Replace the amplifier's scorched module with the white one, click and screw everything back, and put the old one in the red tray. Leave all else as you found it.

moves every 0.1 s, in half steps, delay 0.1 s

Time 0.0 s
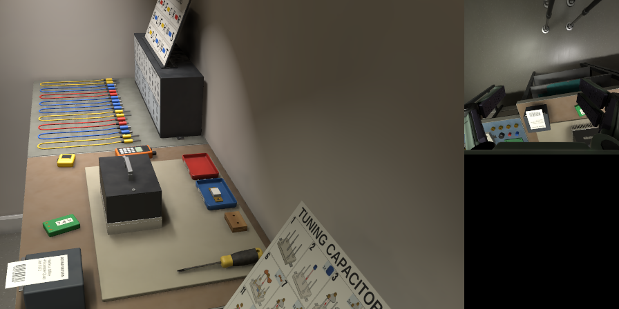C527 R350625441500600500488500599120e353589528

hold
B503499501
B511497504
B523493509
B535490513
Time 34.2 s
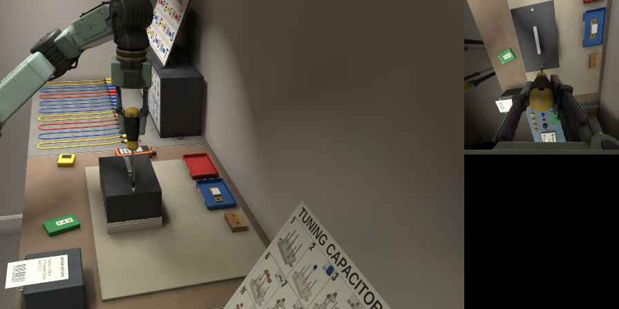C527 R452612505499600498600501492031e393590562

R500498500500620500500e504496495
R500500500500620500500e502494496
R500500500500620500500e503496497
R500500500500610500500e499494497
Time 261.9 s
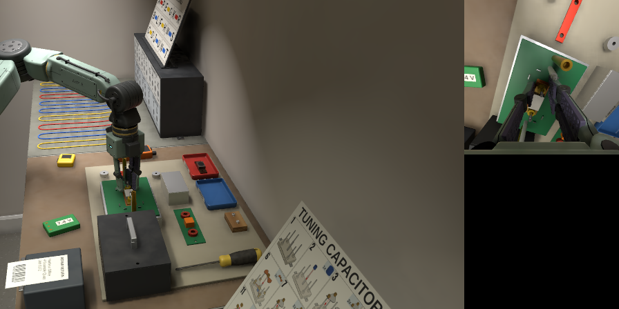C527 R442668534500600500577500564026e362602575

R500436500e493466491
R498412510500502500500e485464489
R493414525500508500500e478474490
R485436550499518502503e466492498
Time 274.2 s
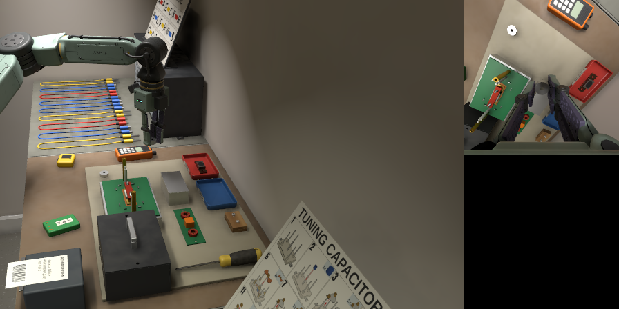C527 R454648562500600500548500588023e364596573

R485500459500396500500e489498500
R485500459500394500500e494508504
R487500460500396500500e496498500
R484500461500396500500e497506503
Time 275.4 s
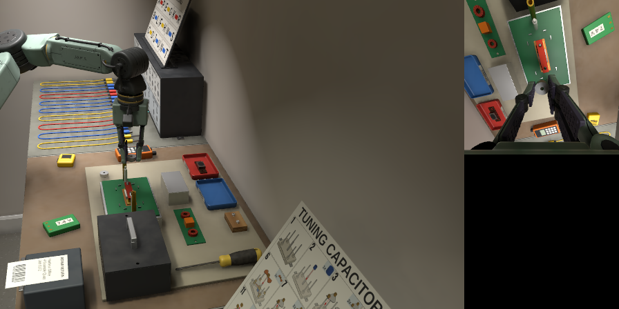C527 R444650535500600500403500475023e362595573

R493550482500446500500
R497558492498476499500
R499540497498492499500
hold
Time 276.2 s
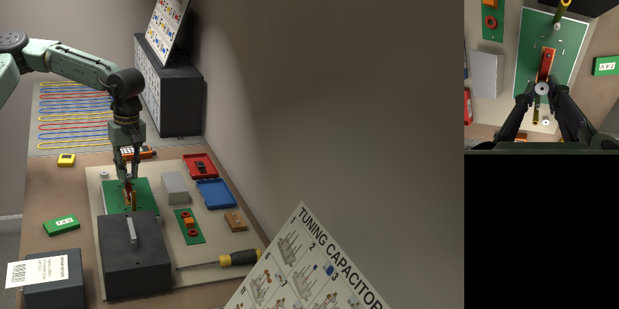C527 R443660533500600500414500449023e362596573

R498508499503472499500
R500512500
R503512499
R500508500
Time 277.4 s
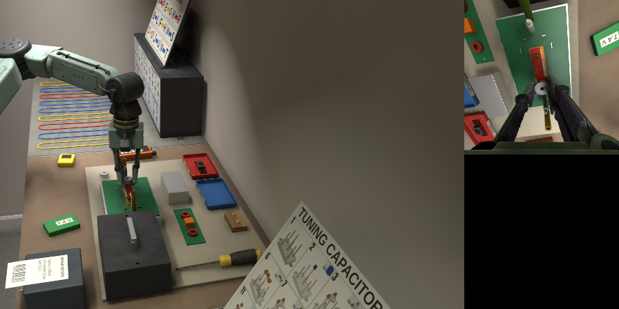C527 R443663533500600500400500498023e363601575

R500502500500616500500e505534509
R500502500499616502500
R500502500502616501500
R500502500502616501500e508534506
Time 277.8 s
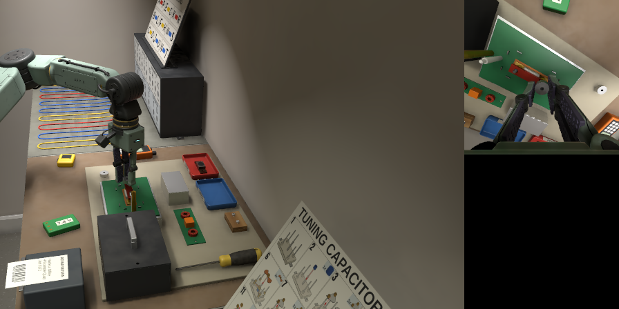C527 R443663532500600500443500582023e365611577

R500502500502616501500
R500502500502616501500e507526503
R500502500501616503500e502500501
R500502500502616501500e501490498
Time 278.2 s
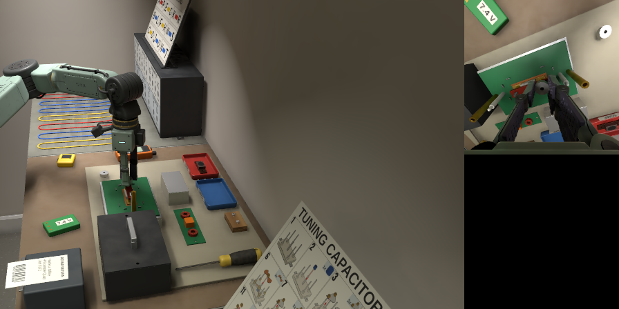C527 R442663533500600500525500597023e366616578

R500502500500616500500e503504499
R500502500500616500500e503504499
R500502500500616500500e498494499
R500502500500614500500e503502499
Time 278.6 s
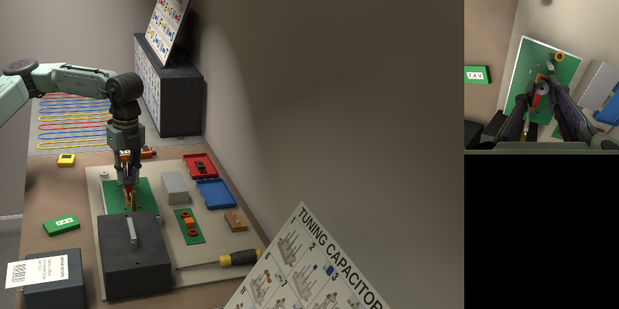C527 R442663533500600500590500543023e365615578

R500502500500618500500e504516502
R500502500500618500500e501496498
R501502498500616500500e498492499
R501502498500616500500
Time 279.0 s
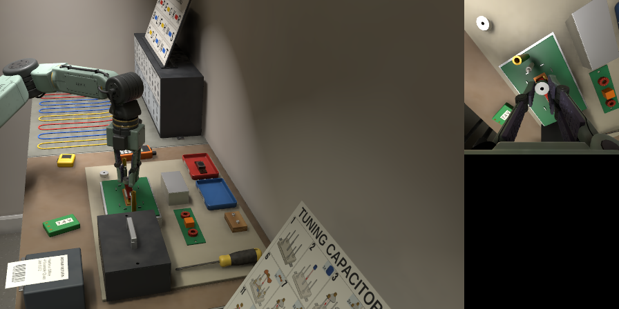C527 R443663533500600500591500458023e365615578

R501502498500614500500e503494497
R500502500500614500500e499488497
R500502500502616501500e504512502
R501502498502616501500e510526502
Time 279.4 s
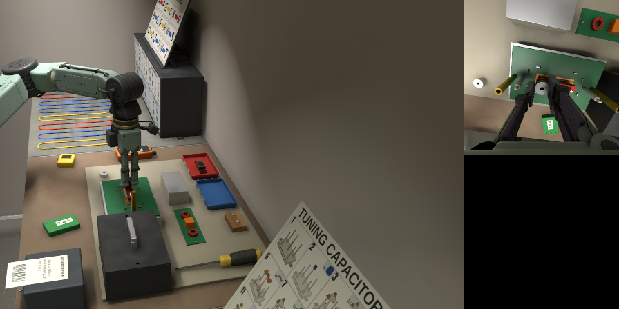C527 R443663533500600500527500404023e366617578

R501502498500608500500
R501502498500568500500
hold
hold
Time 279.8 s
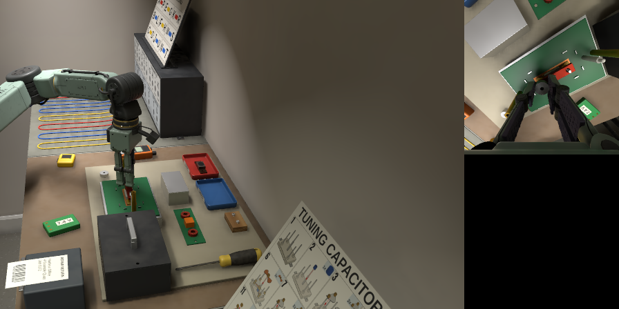C527 R443663533500600500475500403023e367621578

hold
R500502500500500500510
R500502500500500500508e498492499
Re498492499
hold
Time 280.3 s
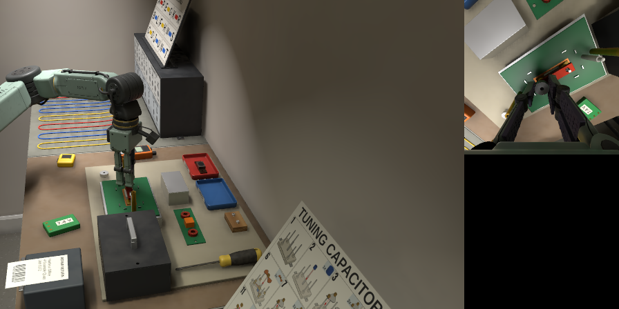C527 R443663533500600500475500403029e367620578

hold
hold
R500498500500474500500
R500498500500428500500
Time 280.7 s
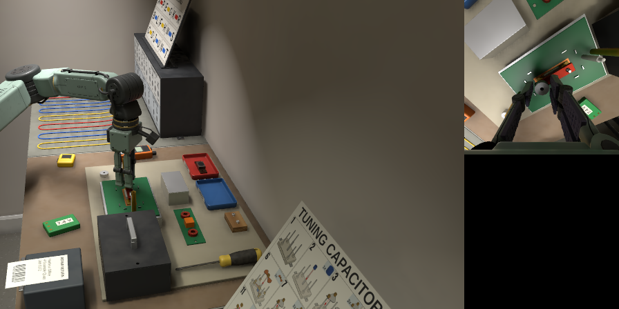C527 R443663533500600500482500402031e366620578

R498500499500396500500e494474498
R498500499500386500500
R500500500500382500500e493468497
R500500500500386500500e493466495
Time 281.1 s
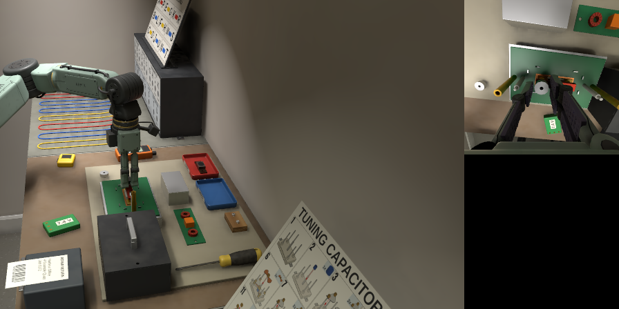C527 R443663533500600500561500421031e365614578

R500500500500386500500e492464494
R500500500500386500500
R500500500500386500500e492466494
R500500500501384498500
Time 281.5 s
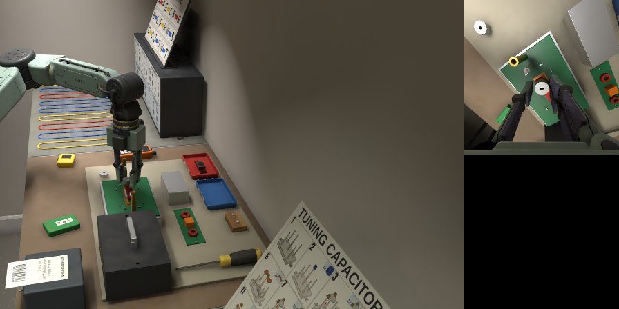C527 R443663533500600500599501484031e364608577

R500498500501384498500e491460490
R501500498498386499500
R500500500498386499500
R500500500500384500500e499492497
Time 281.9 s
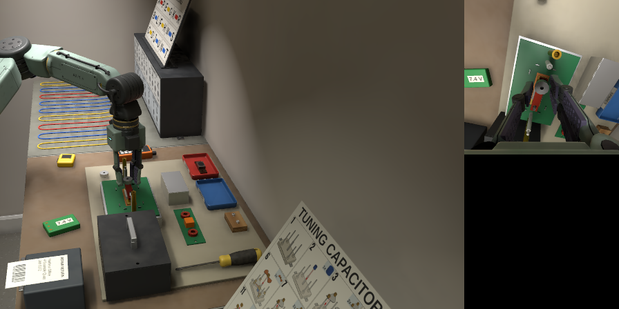C527 R443663533500600500569500572031e362599574

R500500500500384500500
R501500498500386500500e501506503
R500500500500384500500
R502500501501384498500e501506503
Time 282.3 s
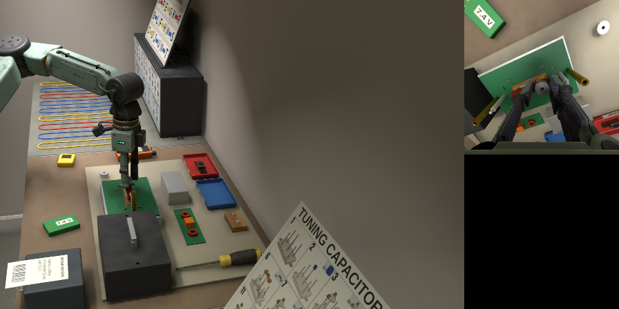C527 R443663532500600500489500599031e363599574

R500500500501384498500
R500500500500384500500e502504501
R500500500500384500500e502504501
R502500501498388499500e500500500
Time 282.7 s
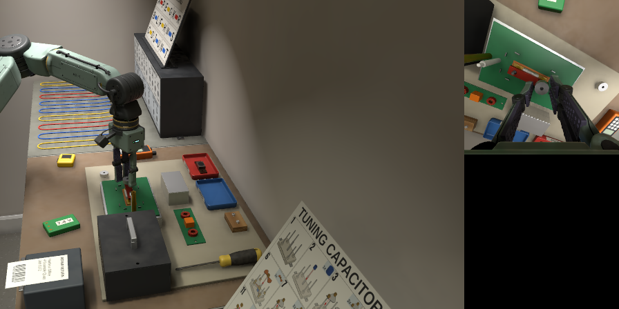C527 R443663532500600501417500555031e363599574

R499500502500386500500e499502502
R500500500500382500500
R500500500501386498500e498498499
R500500500501384498500
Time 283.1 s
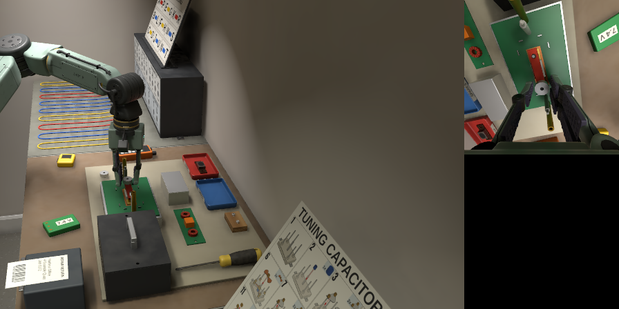C527 R443663533500600501404500471031e363599574

R500500500500412500485
R500500500500456500500
hold
hold
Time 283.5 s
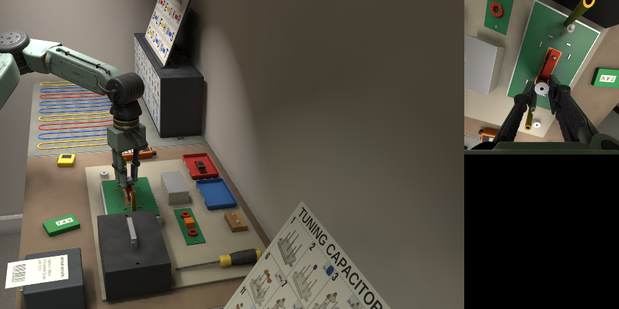C527 R443663533500600501423500436024e362596573

hold
hold
hold
R500500500500500500490
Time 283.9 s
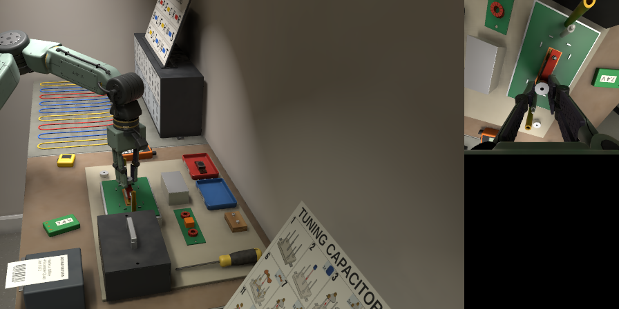C527 R443663533500600501423501436023e362596573

R500500500500526500500
R500500500500572500500
R500500500499606502500
R500500500499614502500e506540511
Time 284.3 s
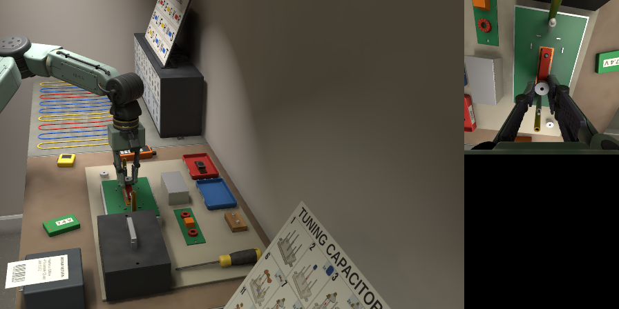C527 R443663533500600500402500478023e363602575

R500500500500614500500
R500500500500614500500e508536508
R500500500500614500500
R500500500500614500500e509530504
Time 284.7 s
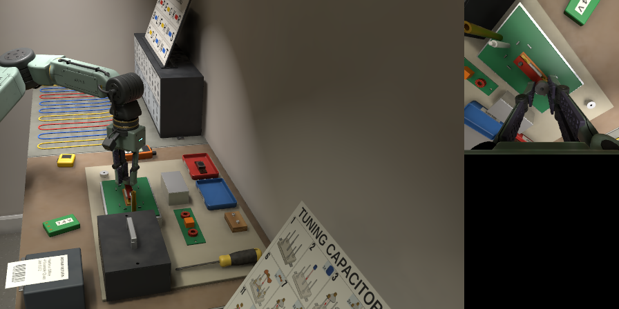C527 R443663532500600500420500560023e364611577

R500500500502614501500
R500500500500614500500e507528503
R500500500500616500500
R500500500502616501500e500496500
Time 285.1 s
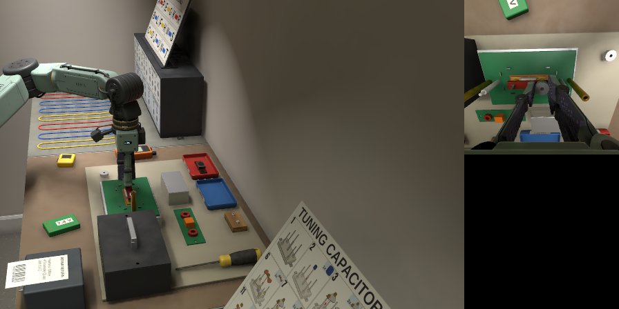C527 R442663532500600500493500600023e366617578

R500500500500616500500e496486498
R502500501500614500500
R502500501500616500500e500498500
R502500501500616500500e496484498
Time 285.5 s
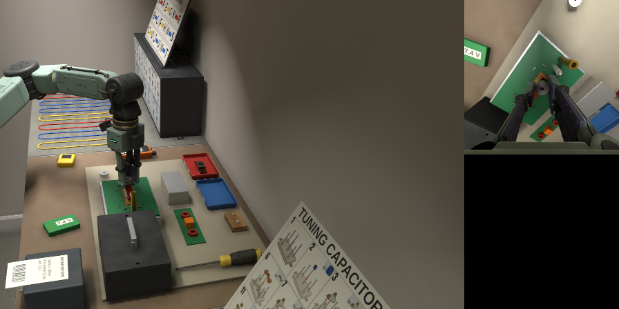C527 R442663533500600500572500569023e366616578

R500500500500616500500
R500500500500616500500e500502500
R501500498500614500500e498490499
R501500498500616500500e503500499
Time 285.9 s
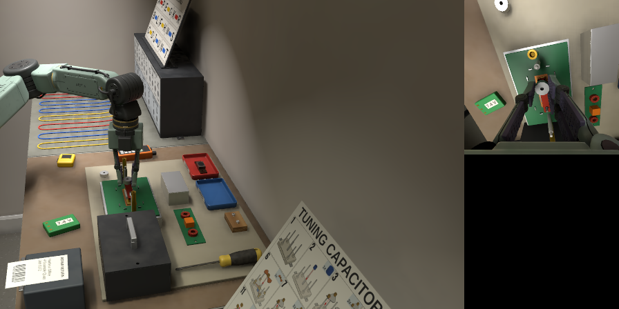C527 R442663533500600500599500489023e365615578

R501500498500616500500e504510500
R501500498500616500500e501494498
R501500498500616500500e500498500
R501500498499614502500
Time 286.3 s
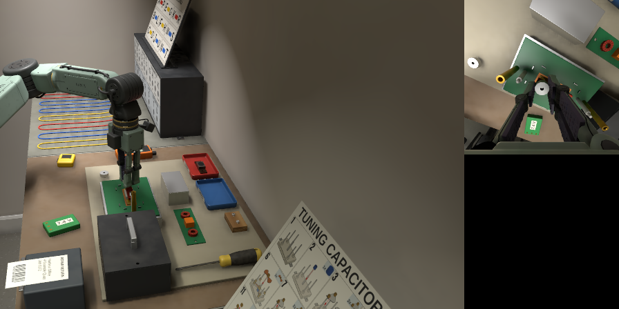C527 R443663533500600500556500417023e365616578

R501500498501616503500e504498500
R501500498500614500500e496484498
R500500500500590500500
R500500500500544500500
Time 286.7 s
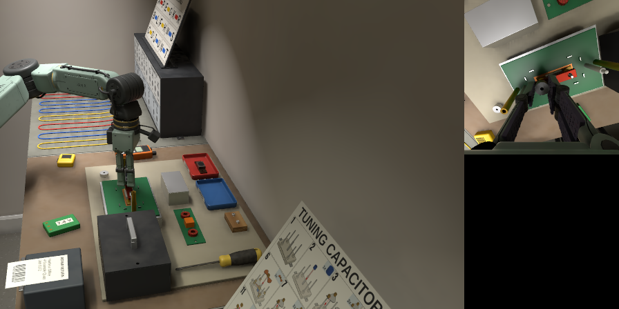C527 R443663533500600500480500402023e366616578

hold
hold
R498500499500500500510
R498500499500500500508
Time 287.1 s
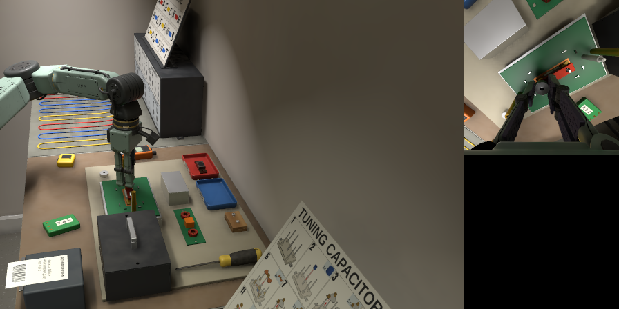C527 R443663533500600500475500403025e366617578

R500500500
hold
R500500500500492500500
R500500500500450500500e496484498
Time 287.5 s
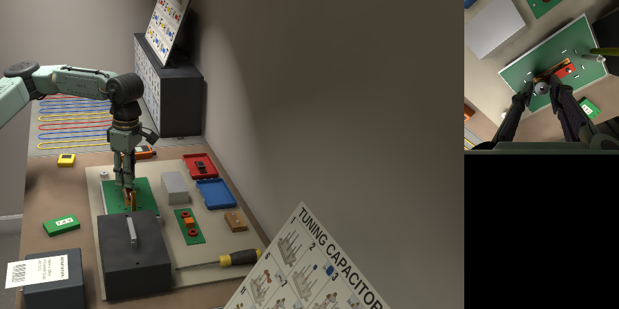C527 R443663533500600500477500403031e366617578

R500500500500408500500e493470497
R500500500500388500500
R498500499500386500500e493468495
R500498500500386500500
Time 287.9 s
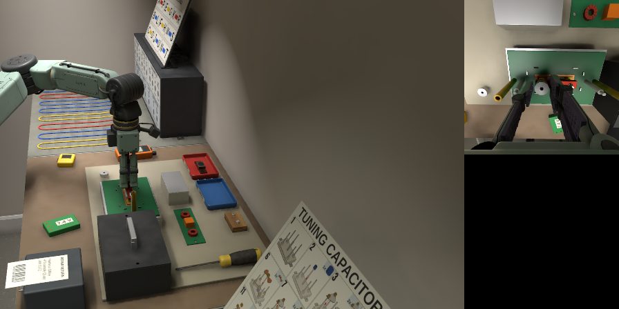C527 R443663533500600500542500409031e365613578

R500498500500386500500e492464492
R500500500500384500500
R500500500501386498500e493464491
R500500500501384498500e492456488
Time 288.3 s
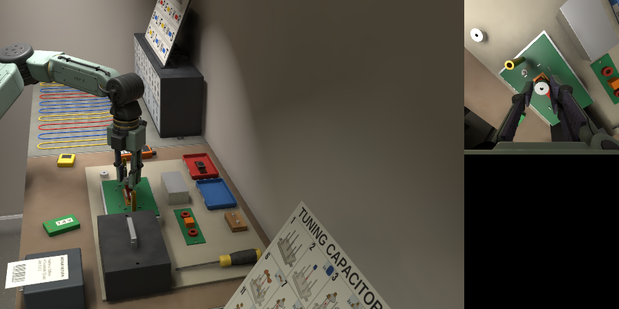C527 R443663533500600501599500483031e363603575

R498500499500384500500
R500500500498386499500e498496499
R501500498498384499500
R501500498500384500500e501508503
